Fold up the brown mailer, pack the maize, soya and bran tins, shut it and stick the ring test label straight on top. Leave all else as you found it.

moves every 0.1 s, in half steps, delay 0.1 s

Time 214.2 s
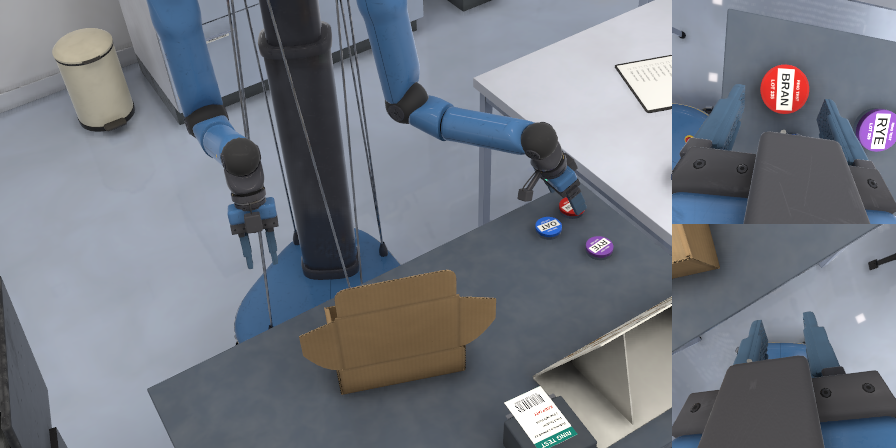C544 R428820552506593464401500484040e394793642 L596848609536591519547500412078e508792642

L513536509
L508520506
hold
hold
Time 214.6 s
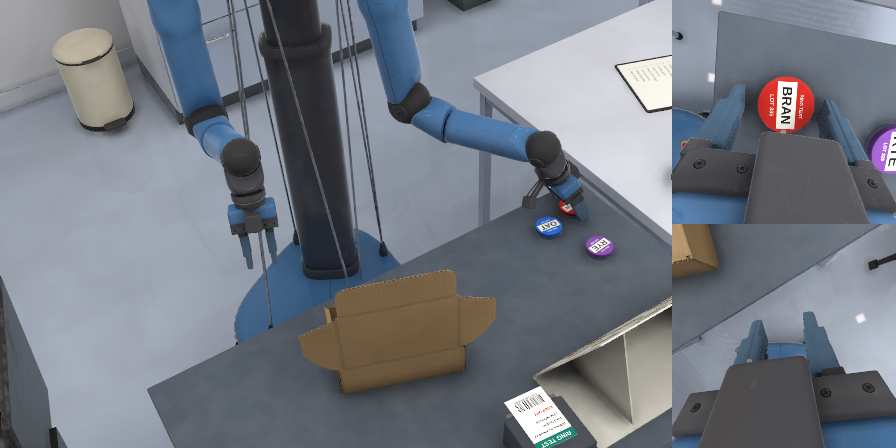C544 R428820552506593464401500484040e394793642 L598852610536591519547500412078e509792642

L498500499500500500470
hold
hold
hold
hold
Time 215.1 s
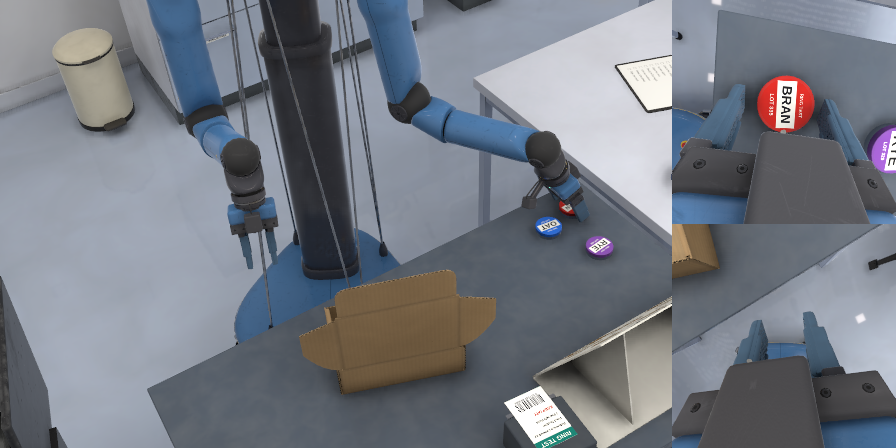C544 R428820552506593464401500484040e394793642 L598852610536591519547500412078e509792642

hold
hold
hold
L500494500
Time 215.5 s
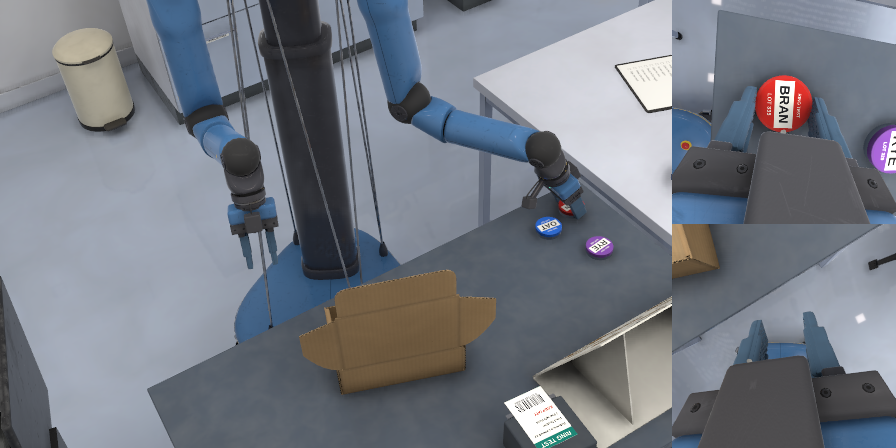C544 R428820552506593464401500484040e394793642 L598852610536591519547500412056e509792642

L500464500
L500438500500500500490
L499454502
hold
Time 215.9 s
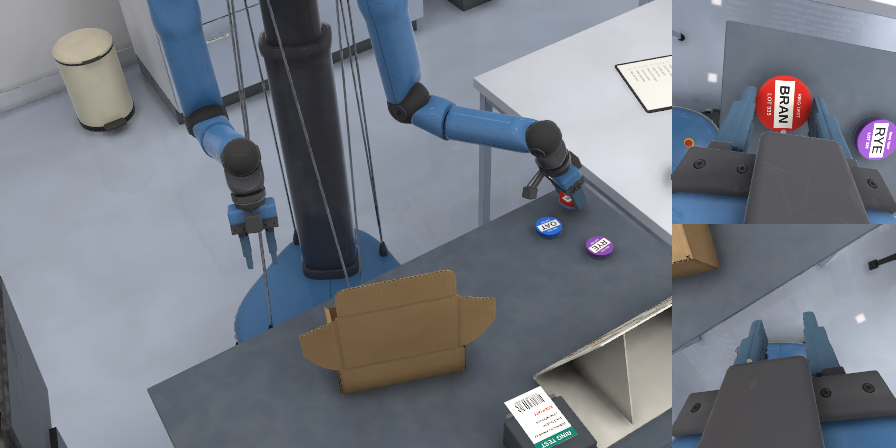C544 R428820552506593464401500484040e394793642 L598843610536591519547500412056e509792642

hold
hold
hold
L500498500
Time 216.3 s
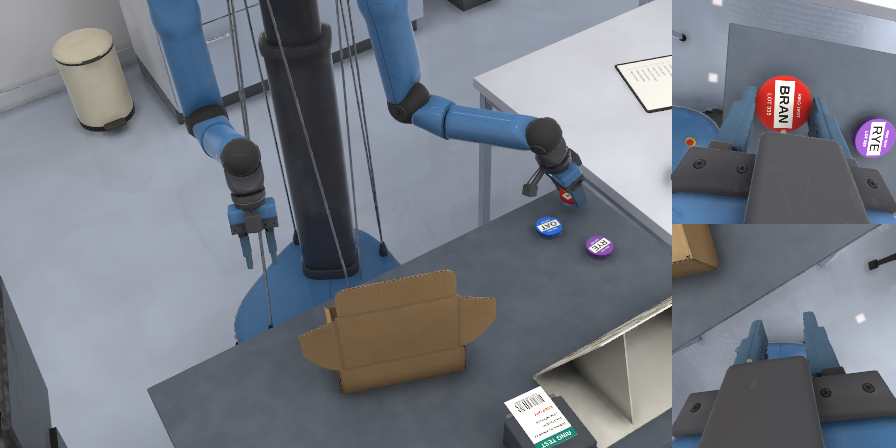C544 R428820552506593464401500484040e394793642 L598843610536591519547500412056e509792642

L500498500
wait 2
B502502502
B509509507
B517518514
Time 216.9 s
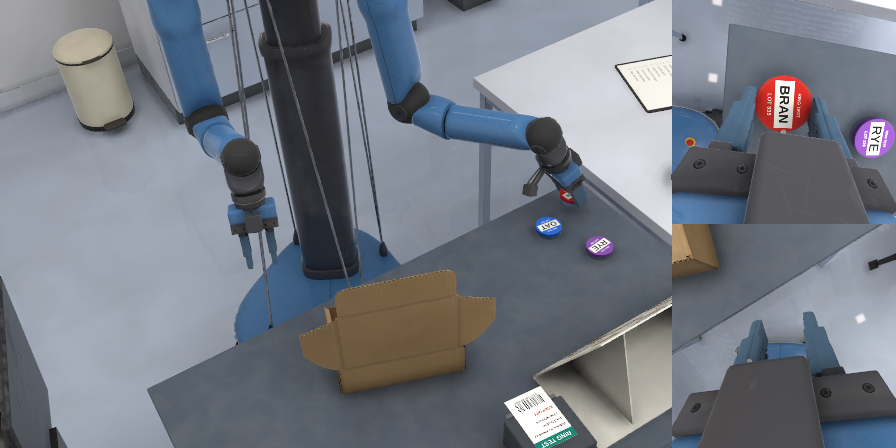C544 R429820551506593463401500483040e396793640 L598842611536591519547499412056e511792641

B524526521
B529532526
B533536528
B533535528
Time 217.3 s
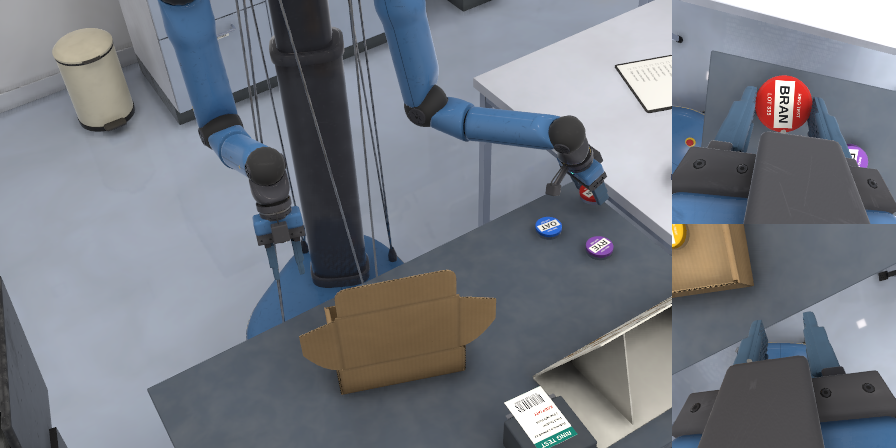C544 R449821539509593464403500477040e411793624 L615843610535591521553500415056e526792634

B530533527
B525527523
B518520516
B510511509
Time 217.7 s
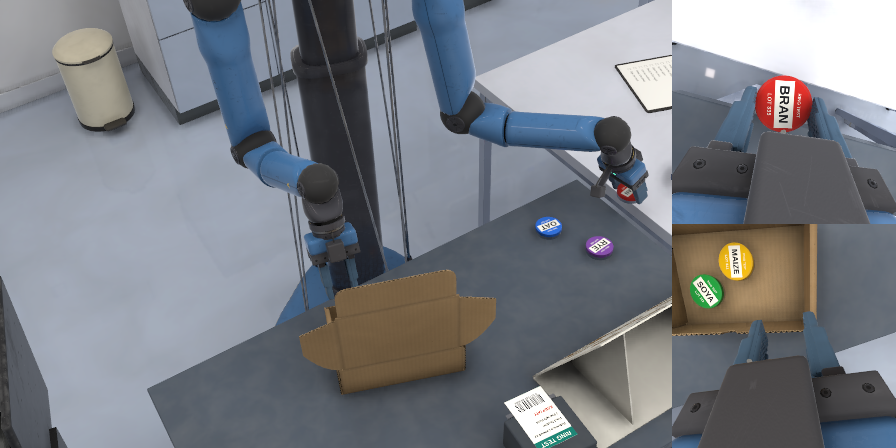C544 R474821527511593465405500470040e427793611 L633843610532591524560500420056e541792628

hold
hold
hold
hold
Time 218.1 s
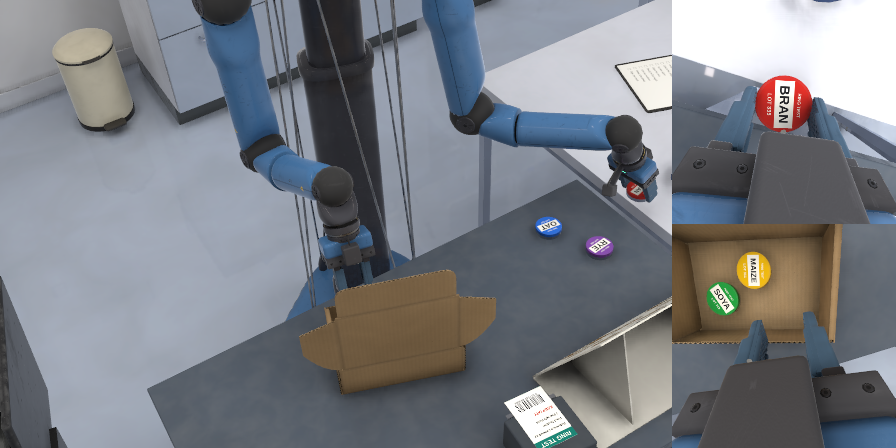C544 R476820526512593465405500469040e428793610 L634843611533591524560500420056e542792628

hold
hold
hold
hold
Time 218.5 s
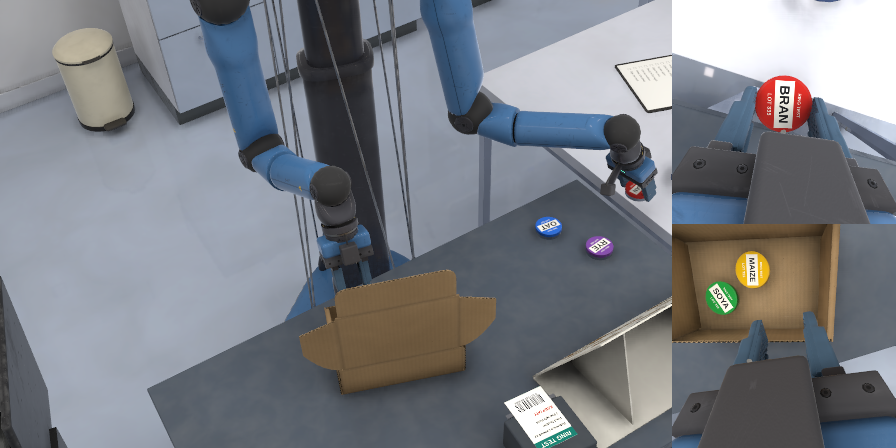C544 R476821526511593465405500469040e428793610 L635843611532591524560500420056e542792628

hold
R480492494 L459494464503530509500
R464484486498500499500 L420490426507560519500
R457482481 L403490415507570522500
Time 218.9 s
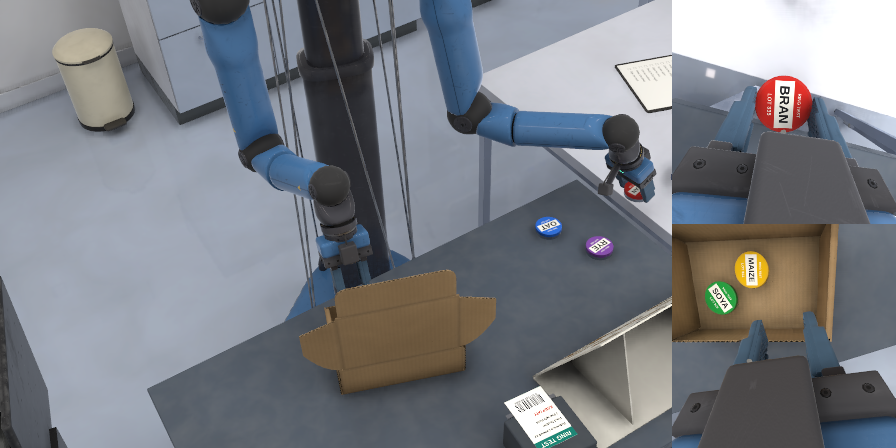C544 R473819525512593465405500469040e427793610 L629842605532593521547504412056e538793629

R456480480497502501500 L400488415505570522500
R457478481496502499500 L399488417505570522500
R462476482496502499500 L399488421503570521500
R467474478494502501500 L398486423501572520500
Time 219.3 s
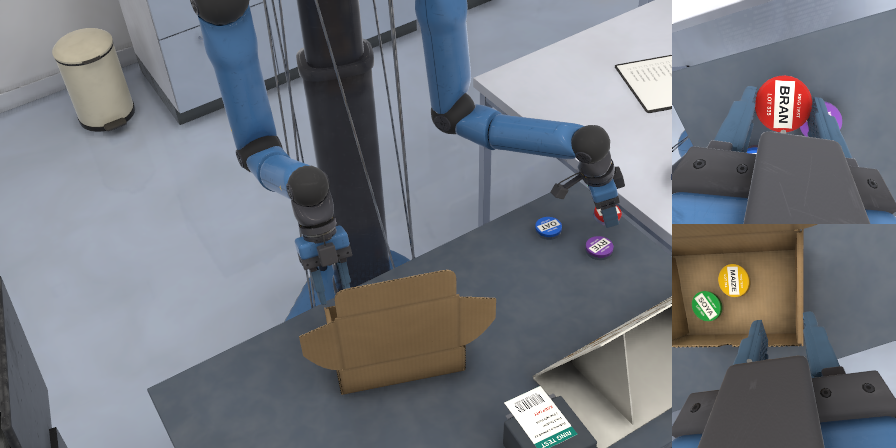C544 R464815521512592462405500469040e426793609 L607839586525596510494511401056e531793632

R469470475494502501500 L395484423501572520500
R475466472494502498500 L394484425500572519500
R481462471494504498500 L391484428498574518500
R490460472494504498500 L388484434496574517500
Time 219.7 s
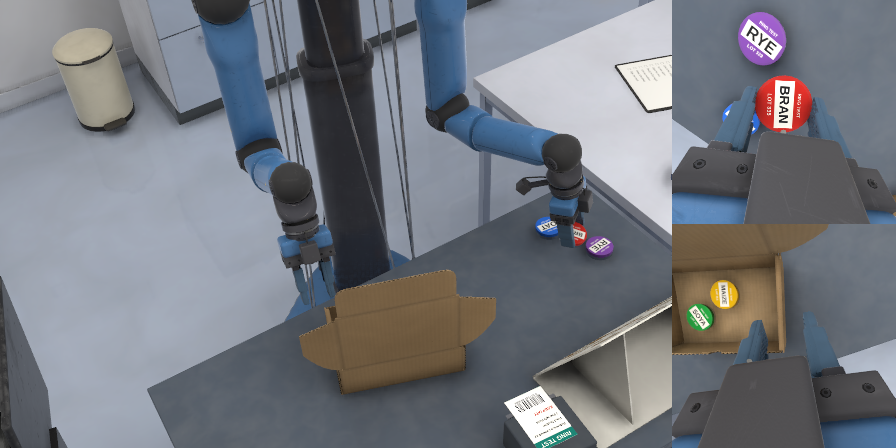C544 R458808515512590458404500471040e427792605 L585836569515599499442508419056e530793633

R495458471492502497500 L387482435495576516500
R499458473492502497500 L386482437493576514500
R502458472491502499500 L385482439491574513500
R502458472491502499500 L383480442490574515500
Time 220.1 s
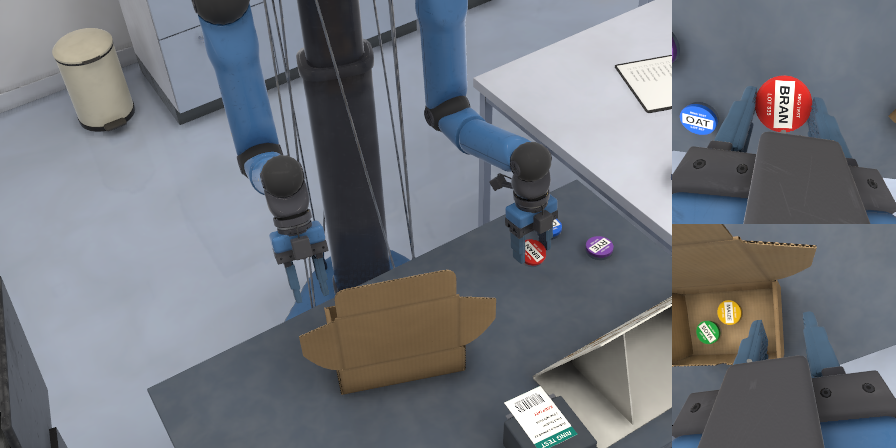C544 R457799509513587453404500473040e429791599 L560832555501600490407498463056e530793632

R504456472492502497500 L383480442488576514500
R506458473492502497500 L383482445488576511500
R506458473492502497500 L382484446488574511500
R506456473492502497500 L381486448488574511500
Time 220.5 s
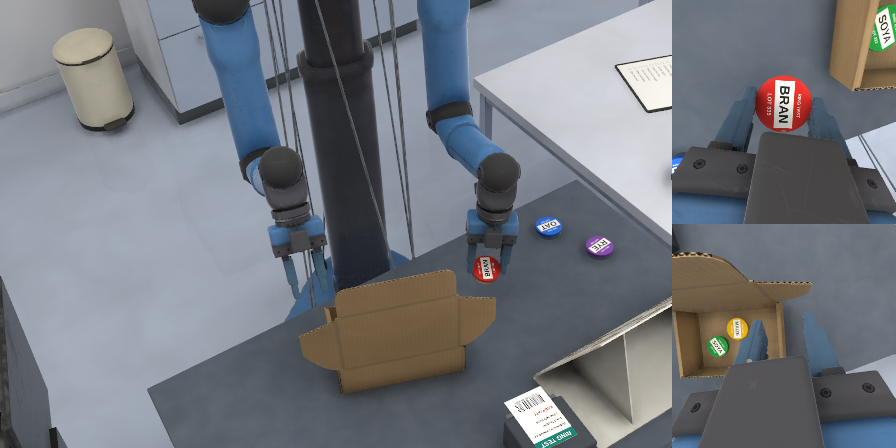C544 R458789502514584448403500474040e431789592 L535828542486598486403489519056e530793625

R504458472492502497500 L381490448486574510500
R505460470492502497500 L380494450485574509500
R508458469492502497500 L380498452483574511500
R508460469492502497500 L379502454483574511500
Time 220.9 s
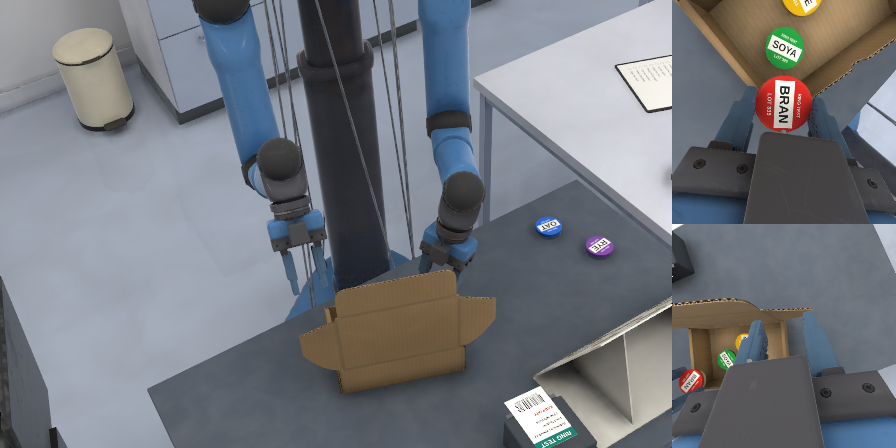C544 R460780496514581443403500476040e433786585 L509827531472595488429488570056e528791613

R508462467491504499500 L379504454483572508500
R509462465491504499500 L380506457481572507500
R509466468491502499500 L388506462481566507500
R506480480 L432502477487540506500
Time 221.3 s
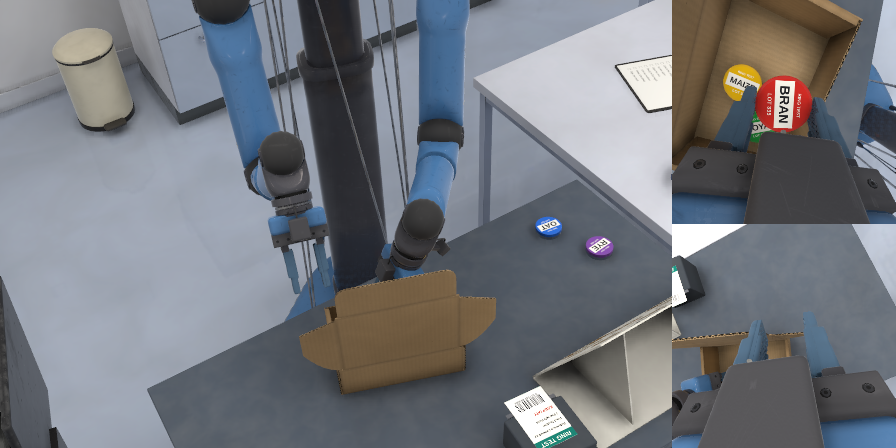C544 R462771488514576437402500478040e436783578 L480828520461592495482498598056e521786600

R502494494 L477500492495514504500
R502498501498500499500 L497498501
hold
hold
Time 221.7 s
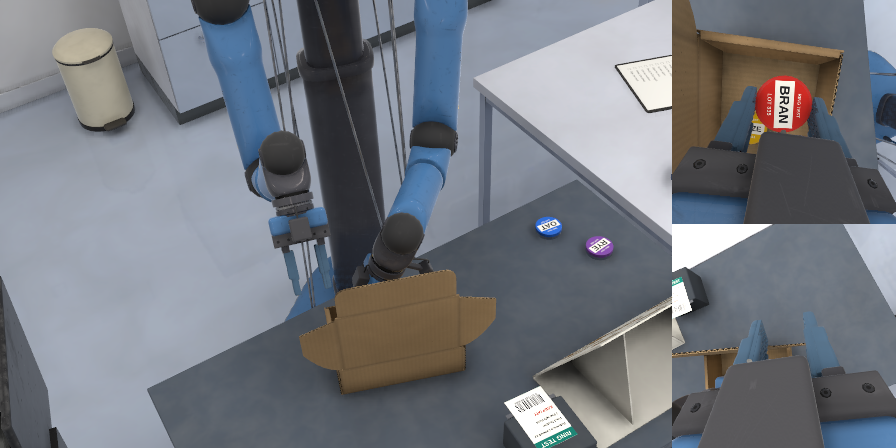C544 R462770487514575436402500478040e436783578 L477828519460591496489500599056e520786598

L501540498
L501580498500502500500
L500592500
L500582500
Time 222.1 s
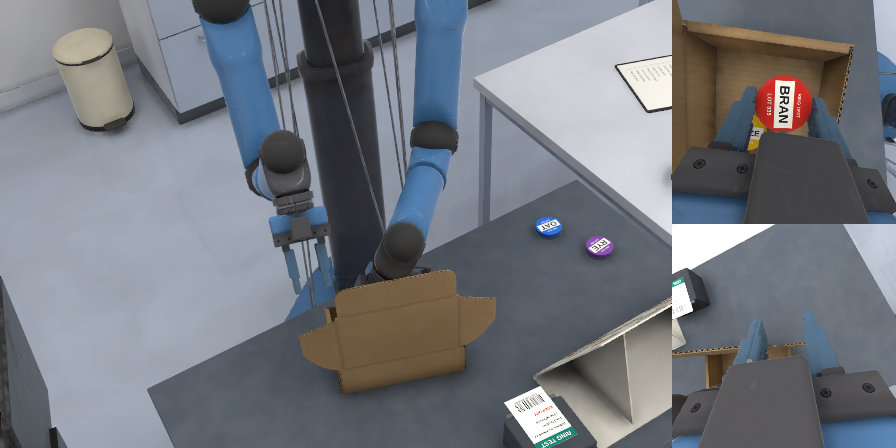C544 R462770487514575436402500478040e436783578 L477839519459591496490499599056e520786598

L502560501
L502536501498500499510
R499500502 L502516501
hold
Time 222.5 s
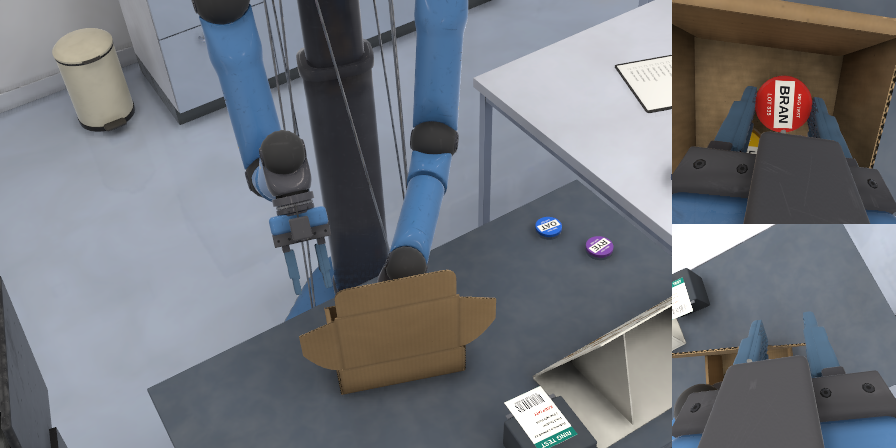C544 R462770487514575436402500478040e436783578 L477851519459591496490500599056e520785598

hold
hold
hold
hold
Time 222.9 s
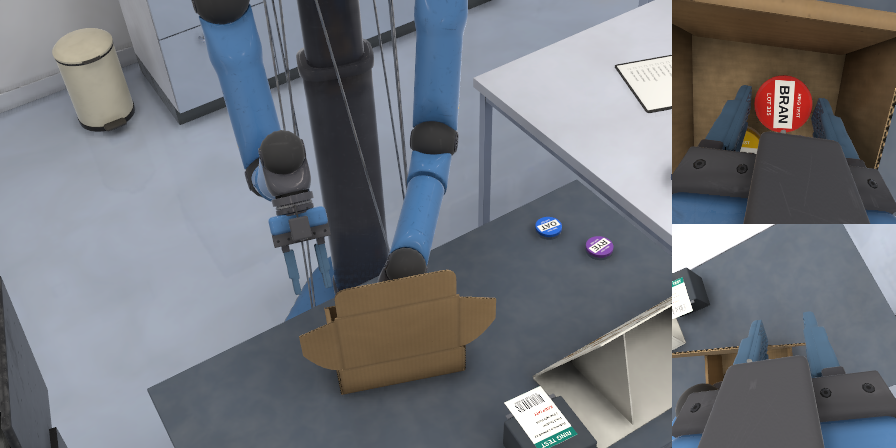C544 R462770487514575436402500478040e436783578 L477851519460591496490500599066e520785598

hold
R486514500500490500503 L499456502
R469530499498480499506 L499414502
R462536499498476496500 L498400499
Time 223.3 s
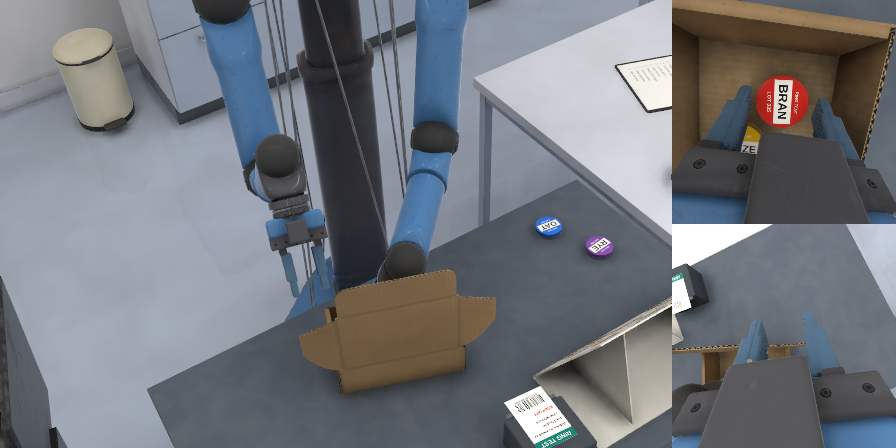C544 R459774486519575437404500471040e433784580 L478842519460591495490500599066e520786599

R464536500498476496509 L503404499501494498494
R468538501495478497500 L526432498504470498500
R471540500495480497512 L550468497504446498488
R473540501493480496500 L564490497504434498500
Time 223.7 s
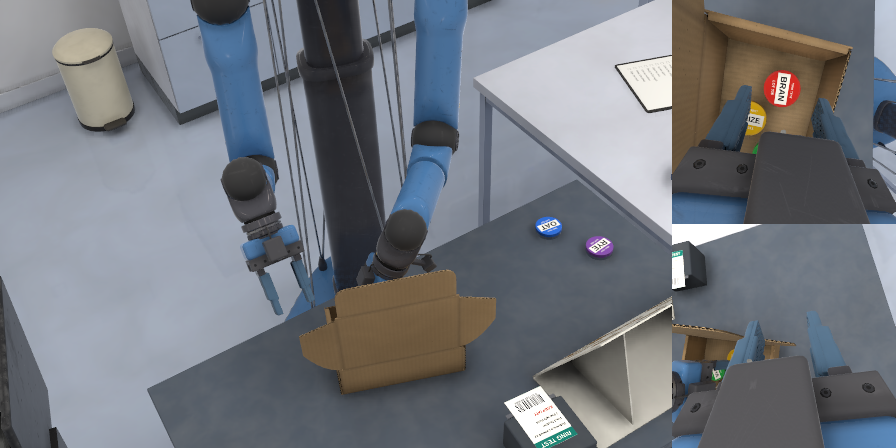C544 R451782486532573439411502455052e426787586 L483828518463592488468499595055e522787602

R473540501493480496503 L566498498504430498493
R470540502493480496500 L566500498502430497500
R469540499492480494500 L567500501502430497494
R471542500490482493500 L567500501502430497500
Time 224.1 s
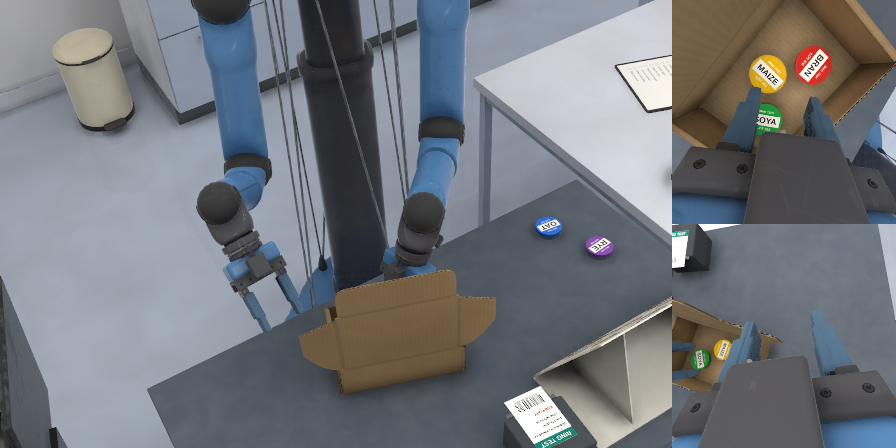C544 R445791486544568442419503441055e422789591 L498828518475593474424498565042e525790611

R471540500489482495500 L568500502501430496500
R474542500491482496500 L570500503499428497500
R475542498492482494500 L570500506498428499500
R475542498490482493500 L570500506498430499500
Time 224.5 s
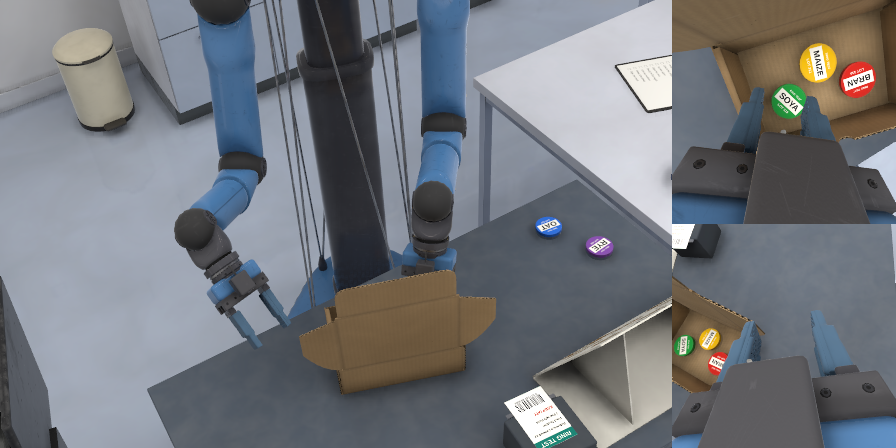C544 R439801486555561444428501430055e419790594 L513828519494593465401500516042e527792617

R477540499490482493500 L565500507498434499500
R486524500 L540498505498460499500
R494506501498496499500 L513498502498486499500
L502500501
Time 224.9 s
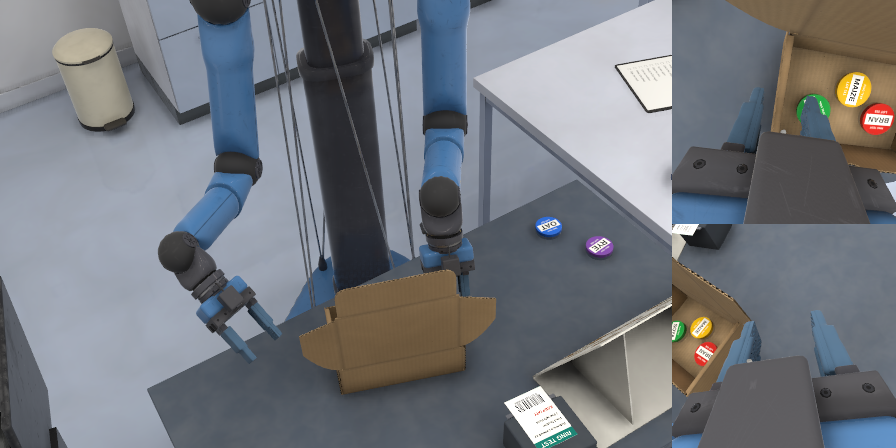C544 R436806486562557446435500424055e417790594 L522827520506593464401500484042e528792619

hold
hold
hold
R524520485 L500528493500500500496
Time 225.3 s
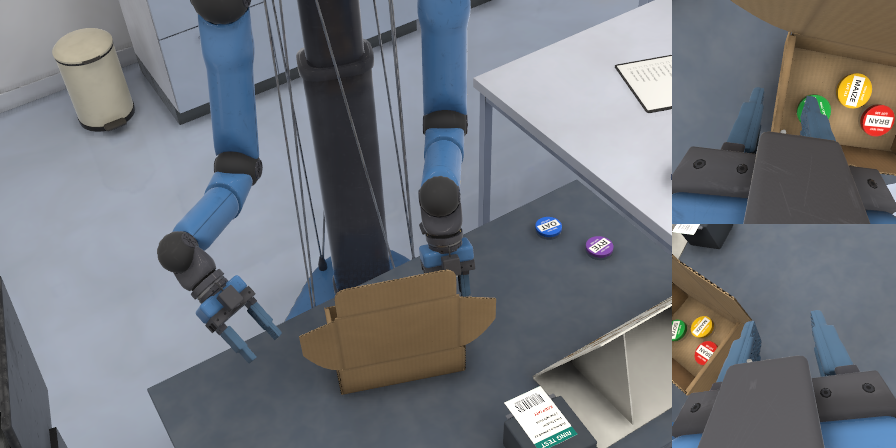C544 R437807485562557446435500424055e417790594 L522828520506593464401500484042e528792619

R546536470497500501500 L502558487500500500489
R546536470 L502570489
R536528478 L502566497500500500460
R522514493 L502540501
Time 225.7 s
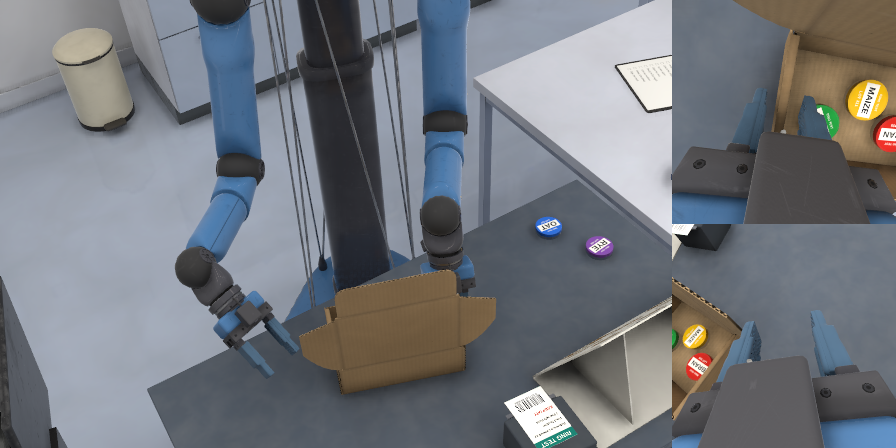C544 R445814480562556446435499424055e419789591 L523842518506593464401500484022e528792619

R512502508
R504500527498500499500 L499500502
R503500543496500499500
R507502548496500499500
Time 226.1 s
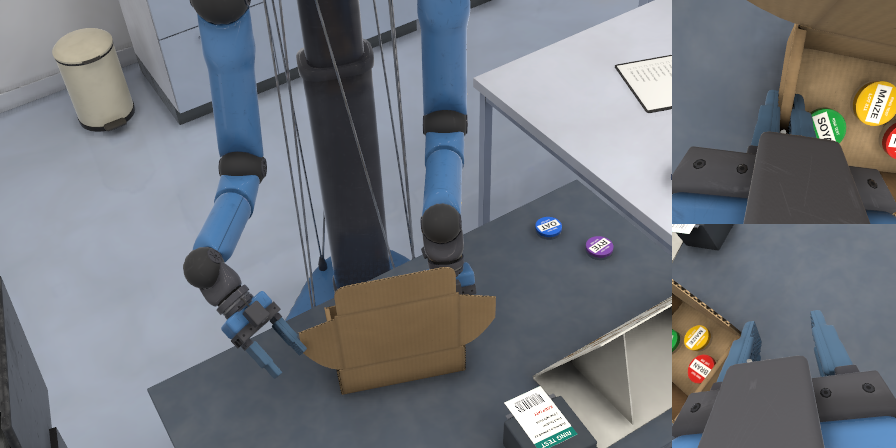C544 R446814485562555445435498424054e420791596 L523843518506593464401500484013e528792619

R514502548494498498500
R521502545
R526502541497494501500
R533502534497484501500
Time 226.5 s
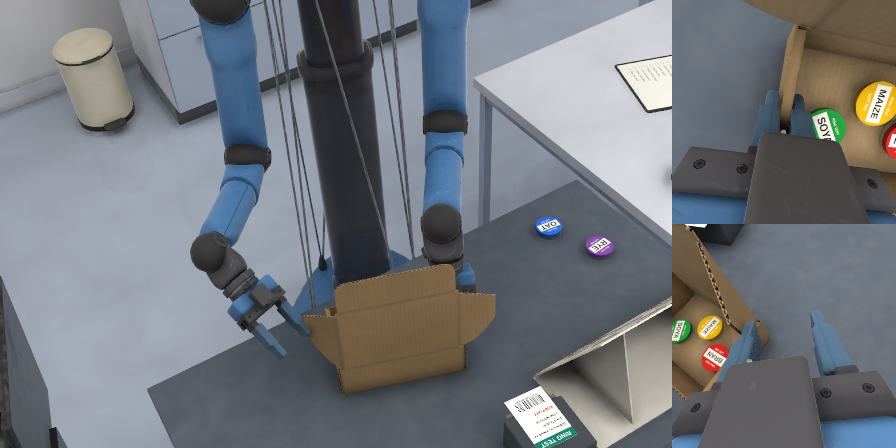C544 R450814495564553444436496423054e421792606 L523843519506593464401500483013e528792619

R540502526499472502500
R546502514501458503500
R548502503501446503500
R547500498499440504500
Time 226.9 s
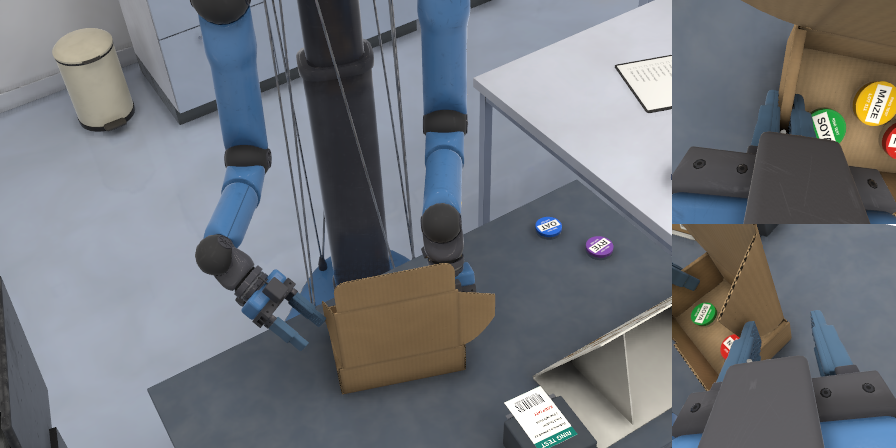C544 R459814499577554465462494408055e421791598 L523843519506593464401500484013e528792619

R545500496499440504500
R545498494499446504500
R542498491499452504500
R540498490498460503500
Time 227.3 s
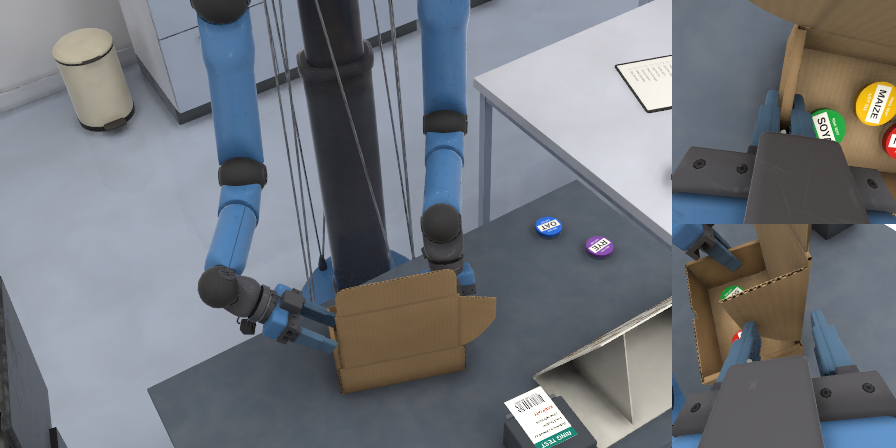C544 R469814497583556499504493400055e422784578 L523843519506593464401500483013e528792619

R535498490499470502473
R528498494502484501500
R519496500500496500460
R511498502499500502460
